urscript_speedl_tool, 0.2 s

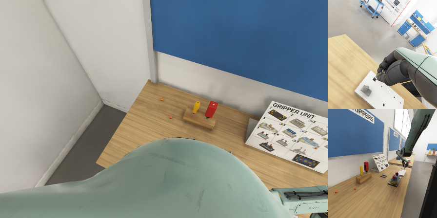R 583 839 -106, 0 100 0, -25 0 -97, 4, tips 20 46 149, 31 68 150, 8 69 150, -14 51 67. Base. Camera 942, 0 86 51, 100 0 0

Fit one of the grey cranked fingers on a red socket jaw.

speedl(in_tool([-0.047, -0.038, -0.067, -0.01, 0.01, -0.88]), a=5)
rq_move(255)
set_thumb([0.000, 0.000, 0.000])
set_index([0.000, 0.000, 0.000])
set_middle([0.000, 0.000, 0.000])
set_ring([0.000, 0.000, 0.000])
set_base([0.000, 0.000, 0.00])
